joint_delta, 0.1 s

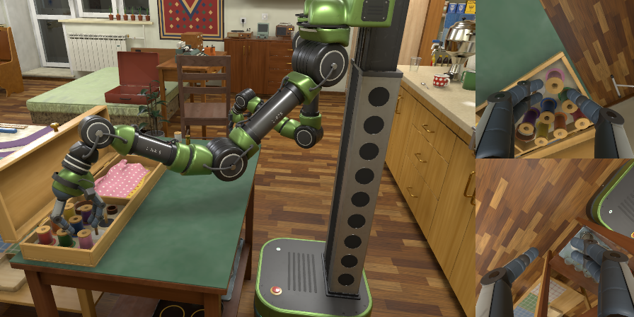R joints 26 -10 125 -14 -77 -159, 399 -405 709, 0 0 -100, -67 74 -1, 50, tips 0 -34 146, 12 32 147, -12 33 147. L joints 32 43 75 -13 -80 -162, 642 594 854, 0 0 -100, 62 79 0, 36, tips 0 28 145, 12 -26 147, -12 -26 147. Torso joints 458. Base. Camera 172 1264 1371, 12 -90 -42, -99 -14 1

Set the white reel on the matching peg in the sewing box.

R500500500500500500501t500500500i500500500m500500500 L493494529503478492501t500500500i500500500m500500500 B500500500
